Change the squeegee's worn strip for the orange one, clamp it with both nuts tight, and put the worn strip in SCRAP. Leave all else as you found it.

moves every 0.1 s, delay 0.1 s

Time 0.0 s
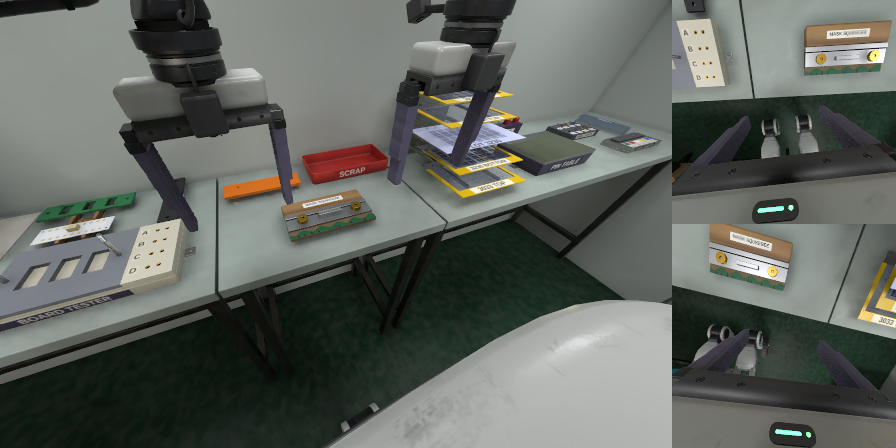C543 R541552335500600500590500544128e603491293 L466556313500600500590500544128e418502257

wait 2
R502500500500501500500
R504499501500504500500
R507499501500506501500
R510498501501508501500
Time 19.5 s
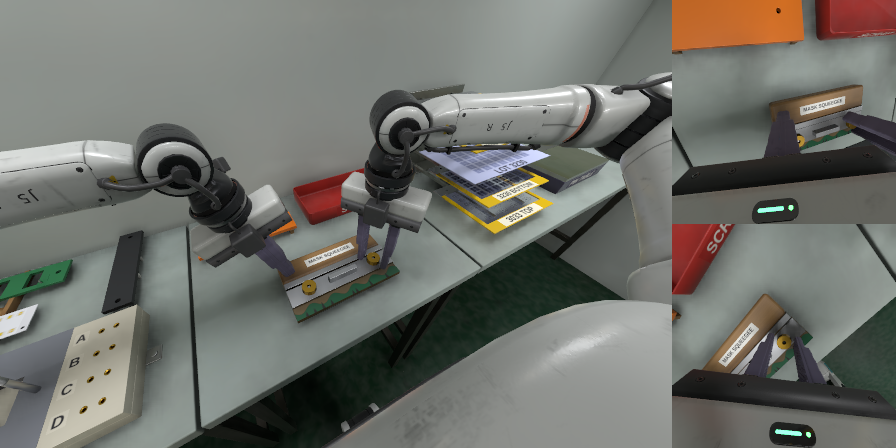C543 R520593318500600500576500435037e595523316 L478593312528595515584468544000e401524255

R500500501500559500500
R500501501500559500500e500495499
R500500501500559500500
R499500500500559500500
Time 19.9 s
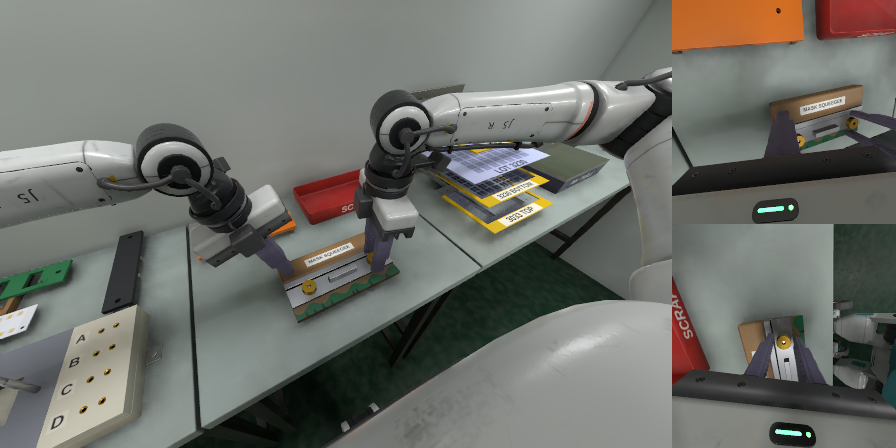C543 R520593318500600500509500400037e595522316 L478593312528595515584468544000e401524255

R500501500500559500500e500496499
R500500500500558500500
R500499501500558500500
R500501501500559500500e499496499
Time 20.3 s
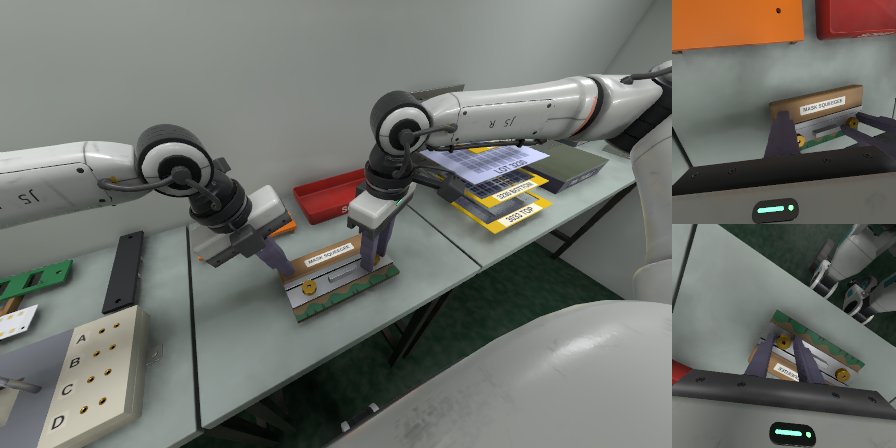C543 R520593318500600500422500438037e595521316 L478593312528595515584468544000e401524255

R500501500500559500500
R500500500500559500500e500494498
R500500500500559500500
R499500501500559500500
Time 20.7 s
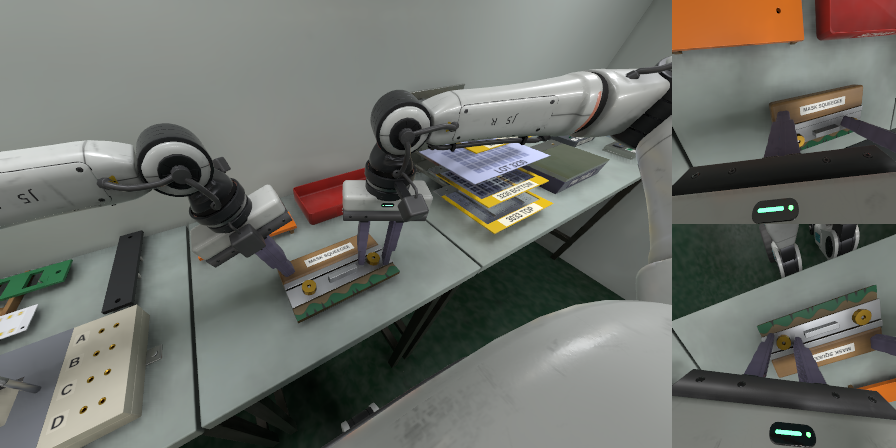C543 R520592318500600500402500522037e595518315 L478593312528595515584468544000e401524255

R500500501500559500500e499495499
R500500501500559500500
R500500500500554500483
R500501500499534500500
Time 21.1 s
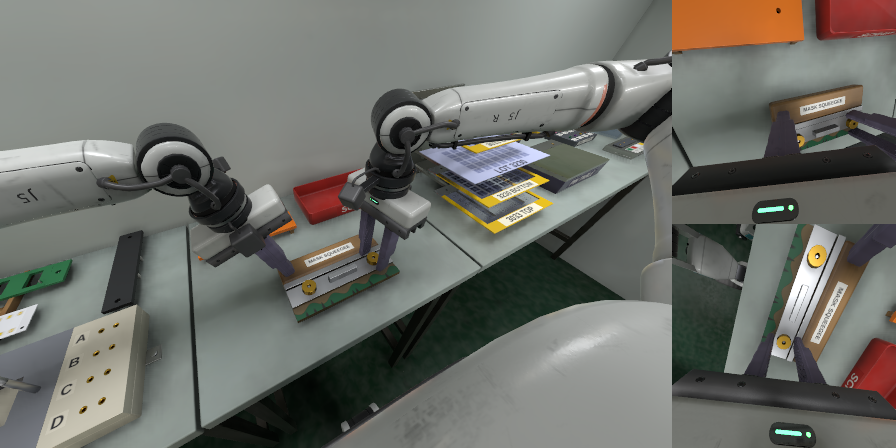C543 R520592318500600500446499584037e595517315 L478593312528595515584468544000e401524255

hold
R500501500500502500500
hold
R500500501
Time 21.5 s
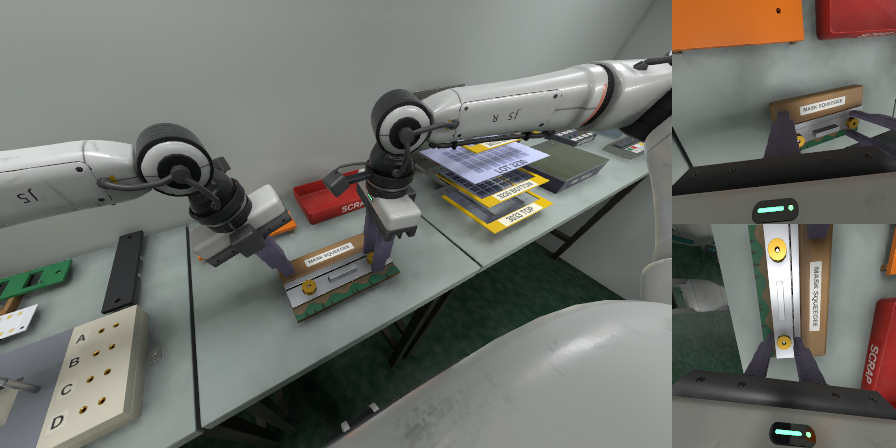C543 R520592318500600500474500596037e595517314 L478593312528595515584468544000e401524255

hold
hold
hold
hold
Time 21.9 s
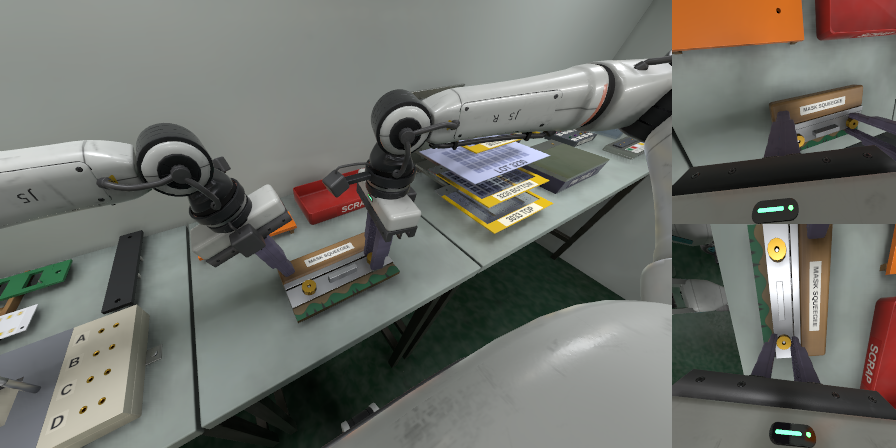C543 R520592318500600500474500596026e595517314 L478593312528595515584468544000e401524255

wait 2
R500500500500475500500e499499500
R500500500500451500500
R500500500500442500500
R500500500500441500500e500504501
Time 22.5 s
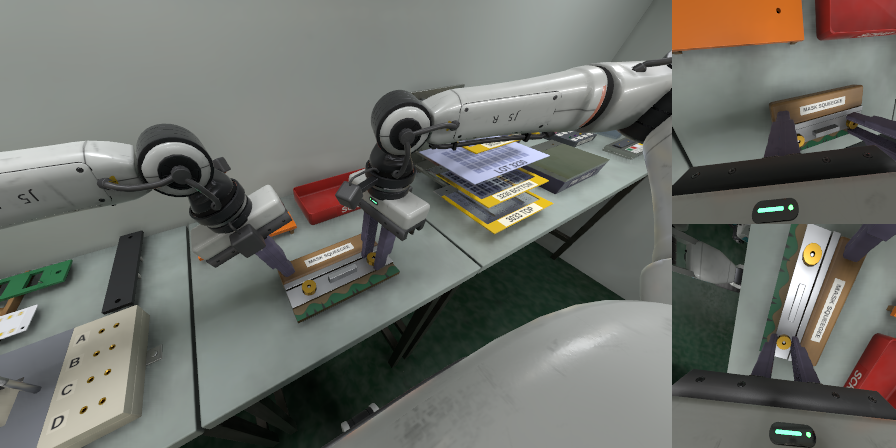C543 R520593318500600500425500566026e595518315 L478593312528595515584468544000e401524255

R500500500500441500500
R500500500500441500500
R500500500500441500500e499504501
R500500500500441500500
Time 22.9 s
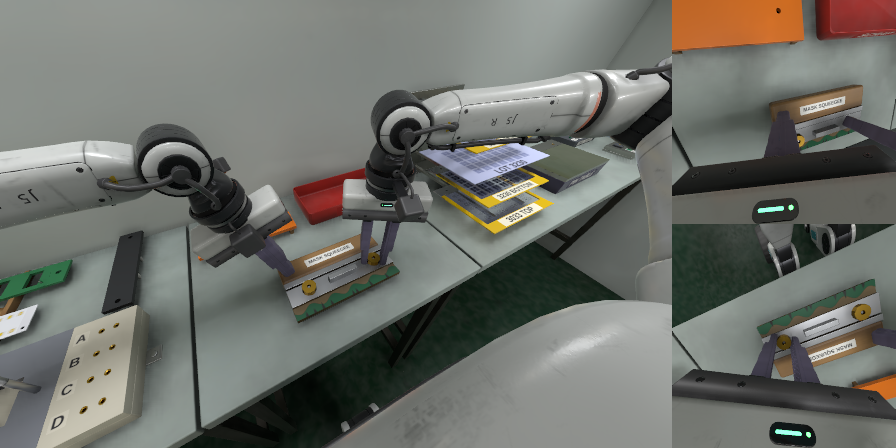C543 R520592318500600500401500483026e595519315 L478593312528595515584468544000e401524255

R500500500500441500500e500501500
R499500500500441500500
R499500500500441500500
R499500500500442500500
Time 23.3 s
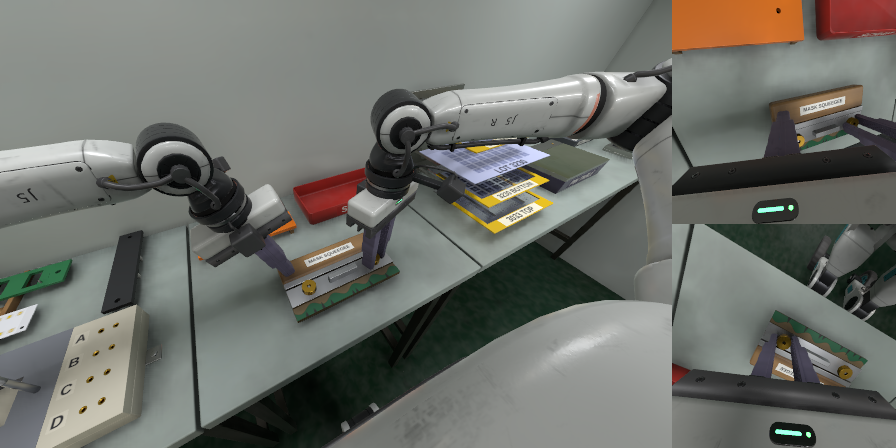C543 R520592318500600500451500413026e595521315 L478593312528595515584468544000e401524255

R499500500500442500500e500502501
R499500500500441500500
R499500500500441500500
R499500500500441500500
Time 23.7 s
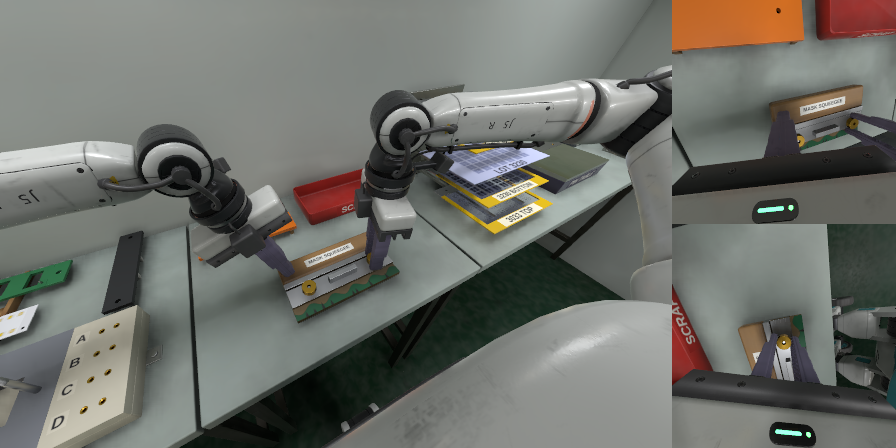C543 R520593318500600500535500406026e595523316 L478593312528595515584468544000e401524255

R499500500500441500500e501501500
R499500500499441500500
R499500500499441500500
R499500500500441500500
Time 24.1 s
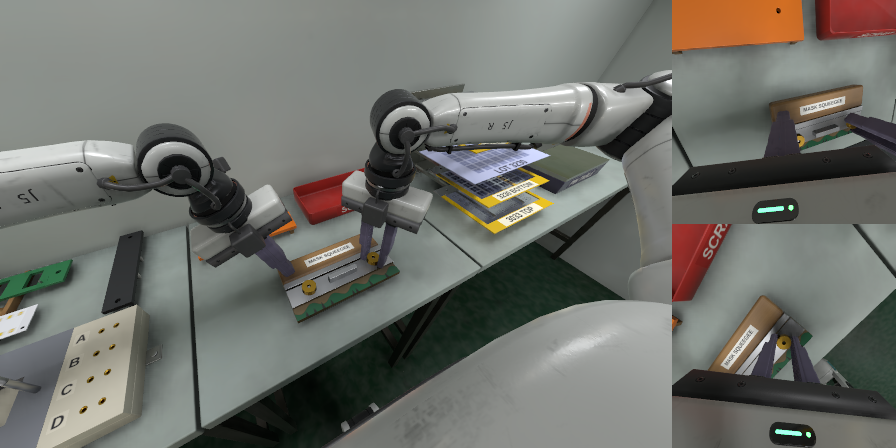C543 R520592318500600500595500468026e595524316 L478593312528595515584468544000e401524255

R500500500500441500500e501502500
R500500500500441500500
R500500500500441500500
R500500500500441500500e501501500
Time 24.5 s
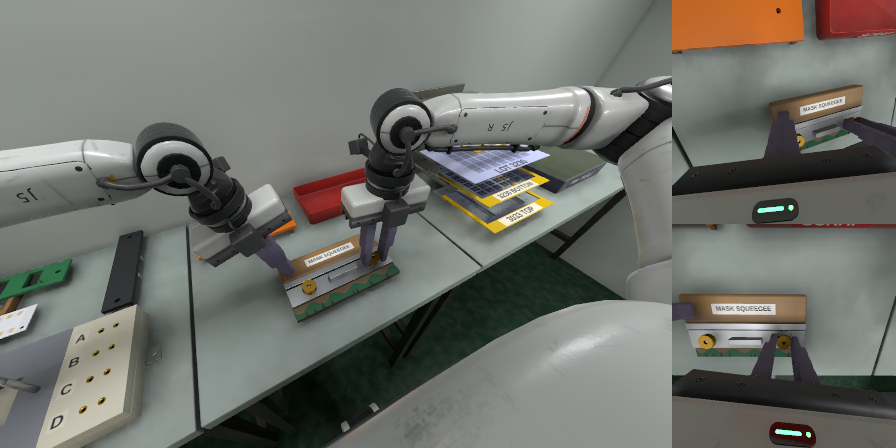C543 R520592318500600500584500554026e595526316 L478593312528595515584468544000e401524255

R500500500499441500500
R500500500499445500511
R500500500500466500500
R500500500500488500500
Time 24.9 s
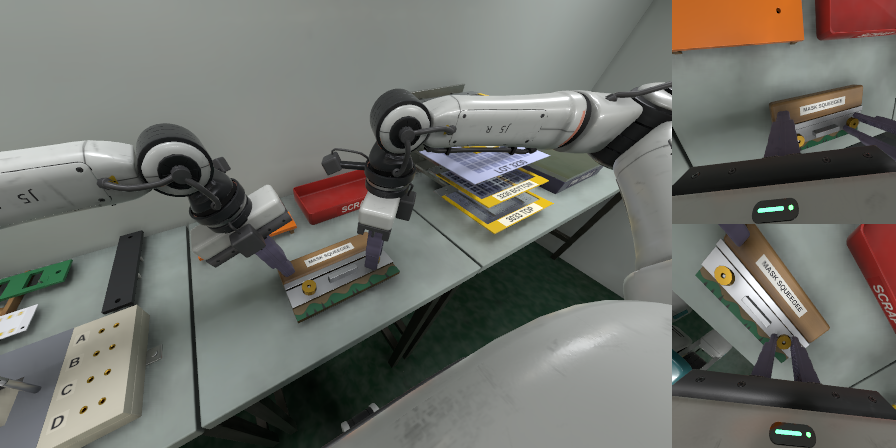C543 R520592318500600500527500596026e595527317 L478593312528595515584468544000e401524255

R500500500500498500500
hold
hold
R500501501500504500500
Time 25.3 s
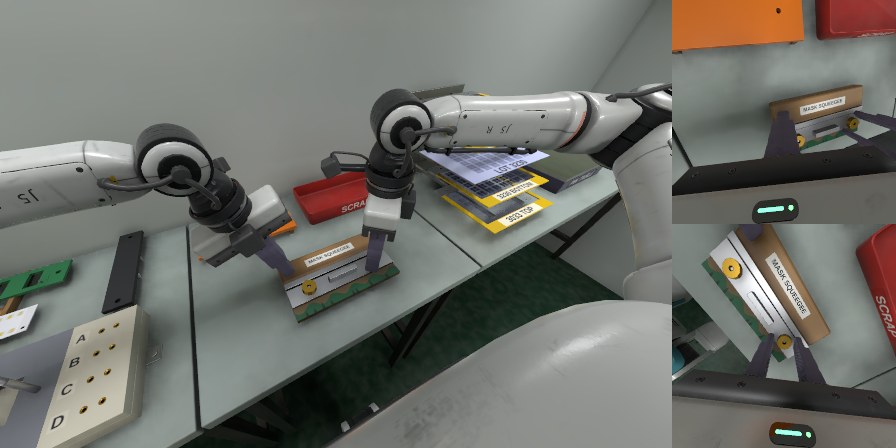C543 R520592318500600500525500597037e595527317 L478593312528595515584468544000e401524255

R500501501500525500500
R500500500500547500500e500495499
R500500500500557500500
R499500501500558500500
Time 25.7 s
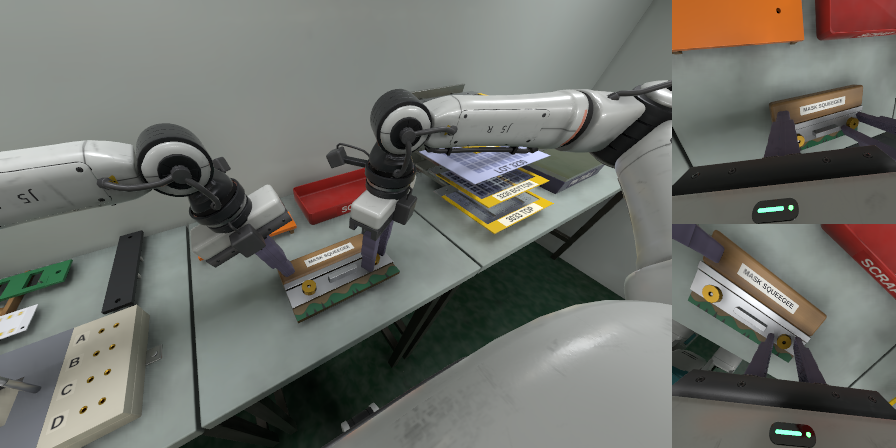C543 R520592318500600500566500575037e595526317 L478593312528595515584468544000e401524255

R500501501499559500500e500496499
R500500500499559500500
R500500500500559500500
R500500500500558500500
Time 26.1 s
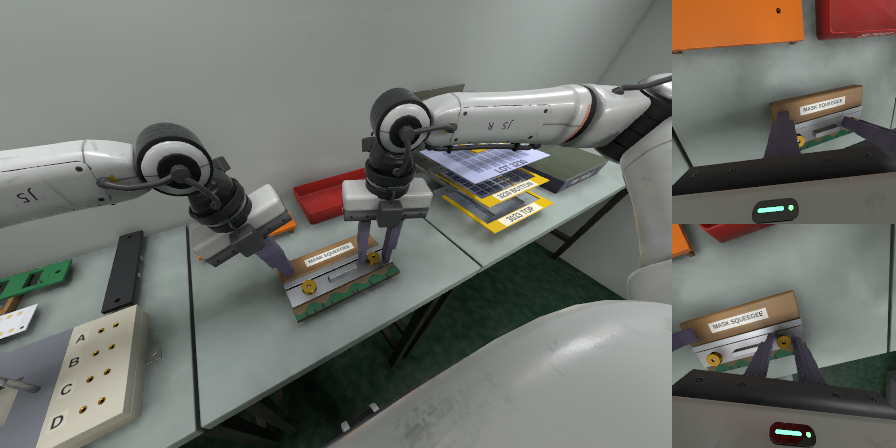C543 R520592318500600500599500485037e595524316 L478593312528595515584468544000e401524255

R500501500500558500500e500495499
R499500501500559500500
R499500501500559500500
R500501500500559500500e501496499
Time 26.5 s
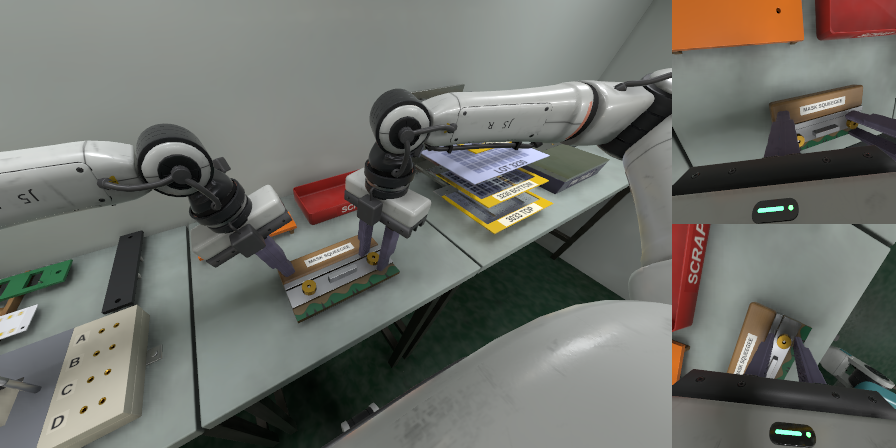C543 R520592318500600500560500420037e595523316 L478593312528595515584468544000e401524255

R501501500500559500500
R500500501500559500500
R500500501500559500500e500496499
R500500500500559500500
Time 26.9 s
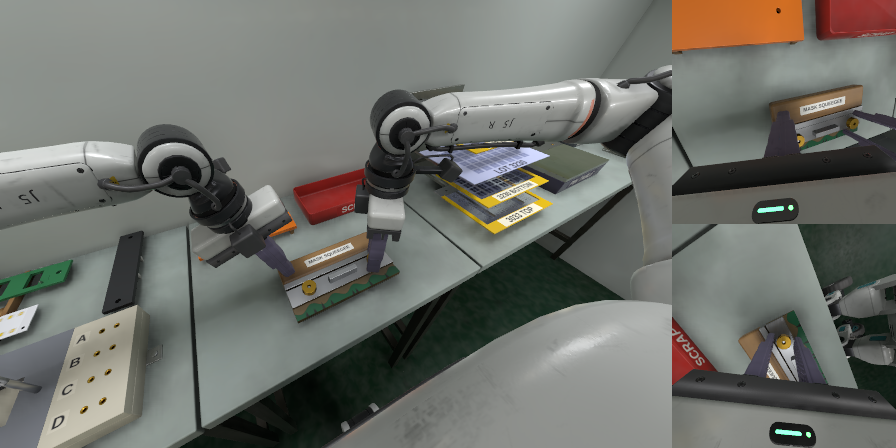C543 R520592318500600500476500403037e595522316 L478593312528595515584468544000e401524255

R500500500500558500500
R500501500500558500500e499496499
R500501501500559500500
R500500500500559500500
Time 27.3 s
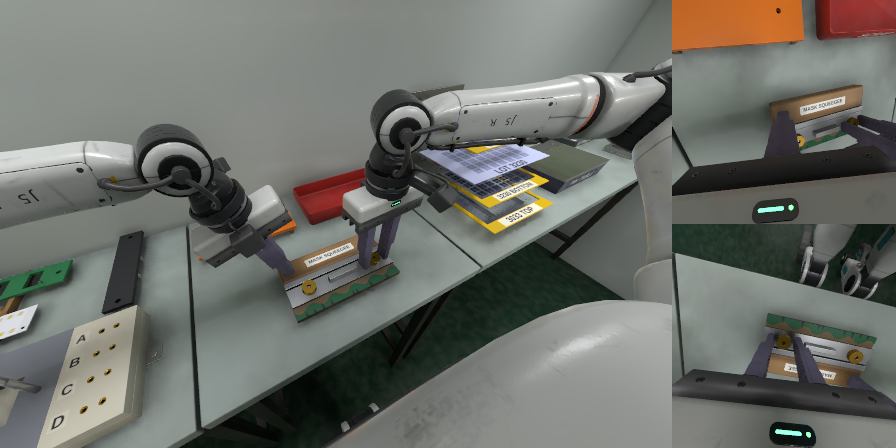C543 R520592318500600500410500457037e595520315 L478593312528595515584468544000e401524255

R500500500500559500500e499495499
R500500500500559500500
R500500501500559500500e500493498
R500501501500559500500
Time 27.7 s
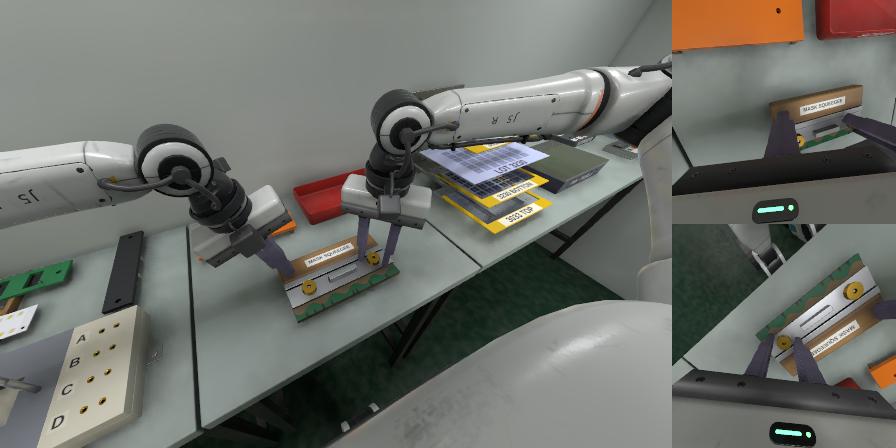C543 R520592318500600500410500543037e595518315 L478593312528595515584468544000e401524255

R499500501500559500500
R500500500499554500483
R500500500499534500500
Re499496499
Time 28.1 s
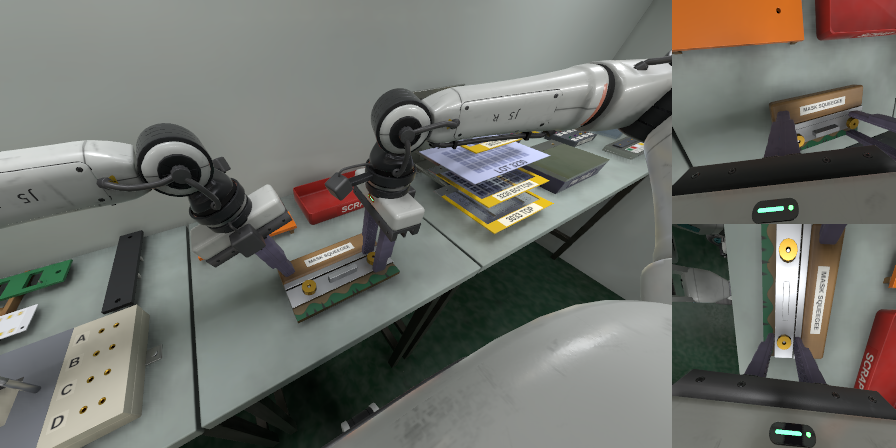C543 R520592318500600500472500596026e595517314 L478593312528595515584468544000e401524255

hold
R500501500500500500500
hold
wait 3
R500501500500475500500
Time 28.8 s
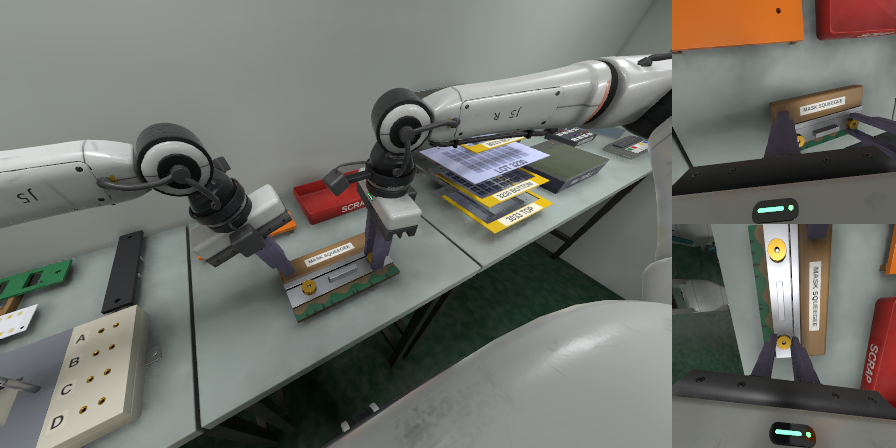C543 R520592318500600500474500596026e595516314 L478593312528595515584468544000e401524255

R500501500500450500500
R500501500500442500500
R500501501500442500500e500502501
R500501501500441500500
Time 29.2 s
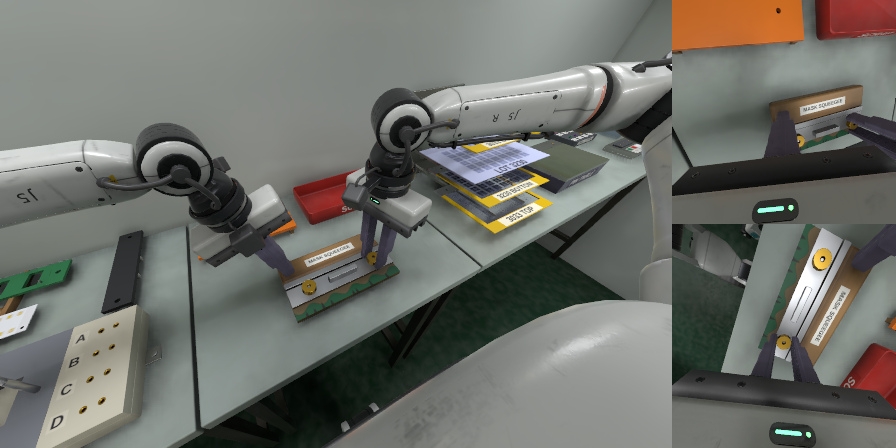C543 R520592318500600500425500566026e595518315 L478593312528595515584468544000e401524255

R500501501500441500500
R500501501500441500500
R500501501500441500500e501502500
R499501501500441500500
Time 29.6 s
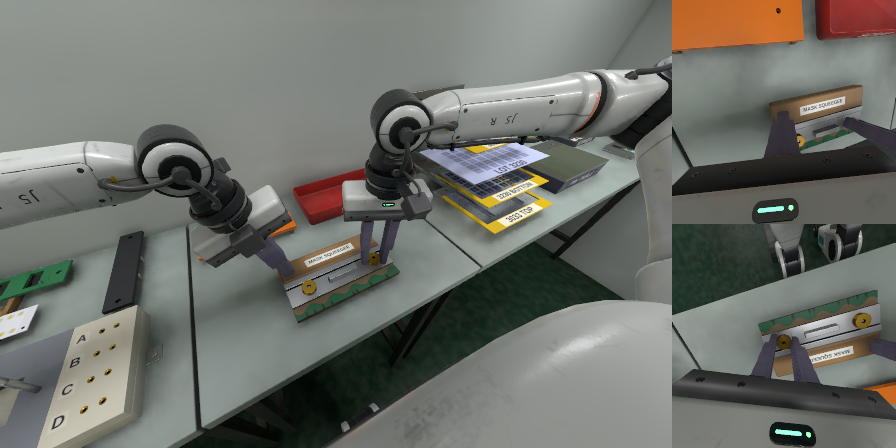C543 R520592318500600500401500484026e595520315 L478593312528595515584468544000e401524255

R499501501500441500500
R499501501500441501500
R499501501500441501500e501503500
R499501501500441501500
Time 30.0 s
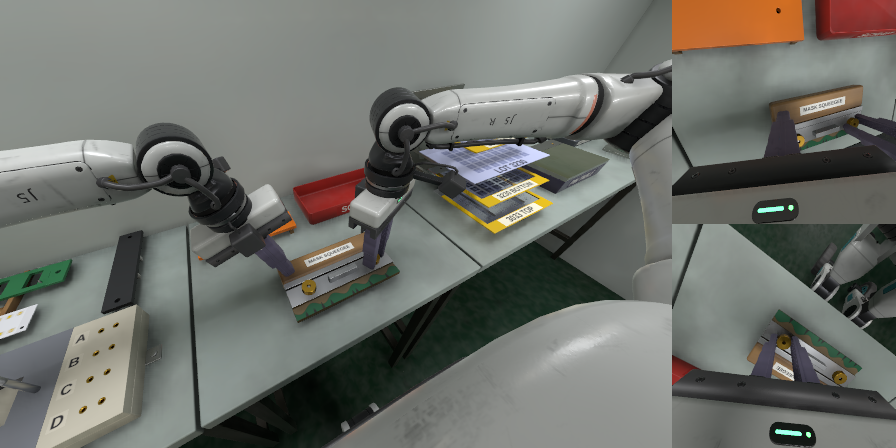C543 R520592318500600500460500408026e595521316 L478593312528595515584468544000e401524255

R499501500500442500500
R499501500500442500500
R499501500500441500500e500503501
R499501500500441500500
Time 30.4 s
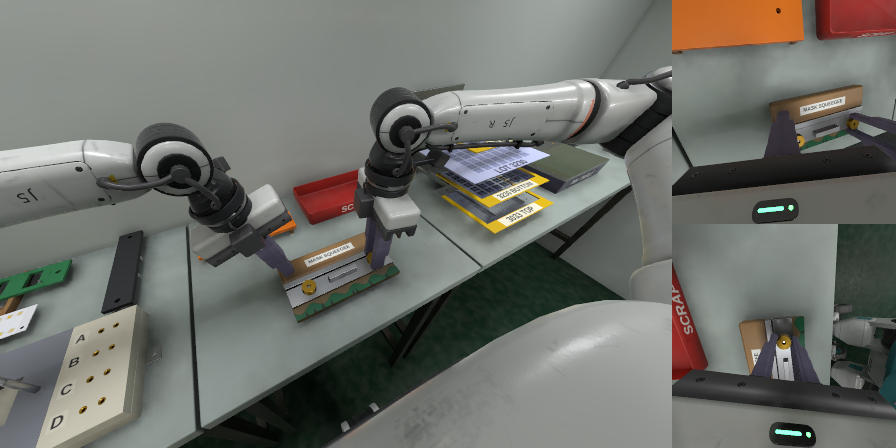C543 R520592318500600500545500411026e595523316 L478593312528595515584468544000e401524255

R499501500500441500500e502501500
R499501500499441500500
R499501500499441500500
R499501500500441500500
